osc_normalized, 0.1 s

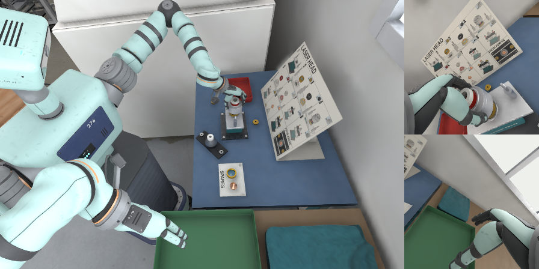R 480 -138 351, 0 0 -100, 100 0 0, 81, tips 13 -10 103, 18 89 104, 3 90 105. L 450 411 147, 0 -1 -100, -78 -62 1, 53, tips 13 -10 105, 17 -76 107, 3 -74 105. Base. Camera 636 -160 801, -32 48 -82, 91 41 -11

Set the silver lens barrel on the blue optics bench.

[-0.002, 0.002, 0.001, 0.000, 0.000, 0.000, -1.00, 0.000, 0.000, 0.000, 0.000, 0.000, 0.000, 0.000, 0.000, 0.000, 0.041, -0.048, 0.079, 0.009, -0.002, 0.014, 0.05, 0.000, 0.000, 0.000, 0.000, 0.000, 0.000, 0.000, 0.000, 0.000, 0.000, 0.000, 0.000]
